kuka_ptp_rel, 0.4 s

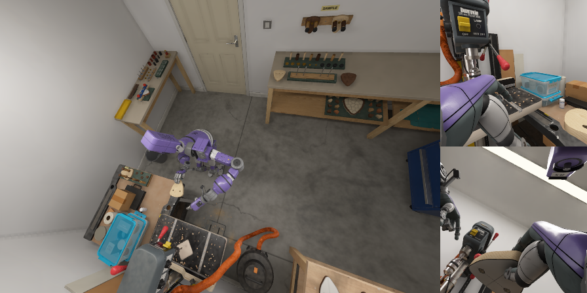R joints 6 15 -47 127 39 43 -63, 355 7 241, 99 16 3, -3 0 100, 13, tips 15 30 124, 19 58 125, 4 57 125, -12 57 121. L joints 133 88 -101 118 124 -31 2, 479 216 318, 12 -64 -75, -89 27 -37, 56, tips 15 2 125, 15 -95 125, 6 -43 75, -10 -40 66. Torso joints 418. Base. Camera 387 711 1553, -31 -30 -90, -29 93 -21

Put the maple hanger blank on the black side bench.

R: GRIP(0.0)
R: SET_thumb({thumb_x -0.5, thumb_y -1.0, thumb_z 0.0})
L: PTP_REL {A1 -0.01, A2 0.00, A3 -0.01, A4 -0.04, A5 0.06, A6 0.00, A7 -0.06}
L: GRIP(55.8)
SET_base({forward -35.0, left -30.3, turn_left 0.23})
